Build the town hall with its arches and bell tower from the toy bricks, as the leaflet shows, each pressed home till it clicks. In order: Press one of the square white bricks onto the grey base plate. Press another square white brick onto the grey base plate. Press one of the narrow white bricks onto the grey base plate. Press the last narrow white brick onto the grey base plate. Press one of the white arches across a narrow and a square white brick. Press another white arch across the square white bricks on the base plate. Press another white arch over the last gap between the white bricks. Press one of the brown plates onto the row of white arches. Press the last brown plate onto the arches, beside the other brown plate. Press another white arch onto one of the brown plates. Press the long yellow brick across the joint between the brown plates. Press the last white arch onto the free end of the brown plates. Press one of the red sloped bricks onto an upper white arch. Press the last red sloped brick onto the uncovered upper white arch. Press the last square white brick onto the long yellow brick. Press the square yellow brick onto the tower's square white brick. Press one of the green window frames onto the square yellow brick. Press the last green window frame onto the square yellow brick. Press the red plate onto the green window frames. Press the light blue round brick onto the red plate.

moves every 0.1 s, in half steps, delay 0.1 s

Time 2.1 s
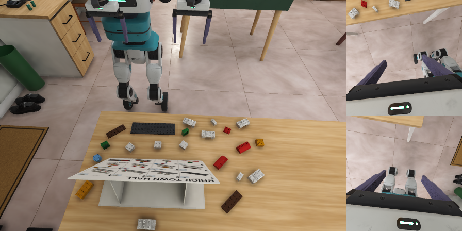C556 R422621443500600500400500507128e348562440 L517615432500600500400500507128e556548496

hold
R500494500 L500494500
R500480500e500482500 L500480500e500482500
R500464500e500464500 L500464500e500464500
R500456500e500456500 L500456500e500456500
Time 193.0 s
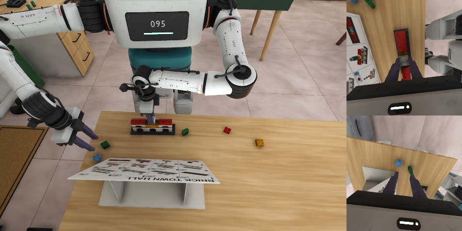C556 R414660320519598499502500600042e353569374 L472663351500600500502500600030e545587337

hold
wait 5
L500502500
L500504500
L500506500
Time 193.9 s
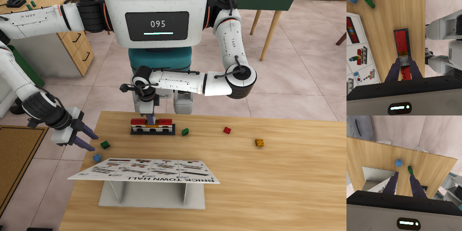C556 R414660320519598499502500600042e353569374 L472664351500600500502500600030e545587337

L500506500
L500508500
L500510500
L500516500
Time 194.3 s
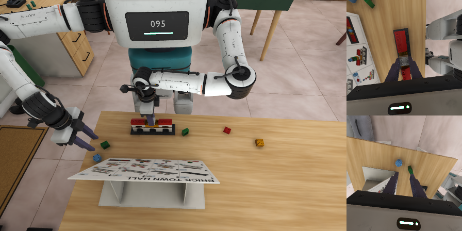C556 R414660320519598499502500600042e353569374 L472664351500600500502500600030e545588337

L500520500
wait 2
L500510500
L500504500
L500502500
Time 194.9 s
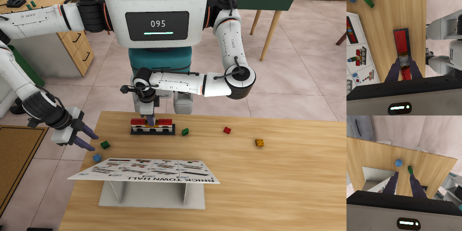C556 R414660320519598499502500600042e353569374 L472665351500600500502500600030e545588337

hold
hold
L500502500500500500511
hold
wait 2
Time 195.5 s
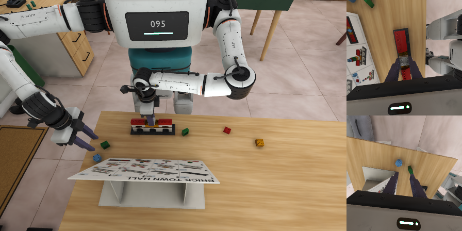C556 R414660320519598499502500600042e353569374 L472665351500600500502500600030e545588337

hold
hold
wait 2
L506482499
L514462497
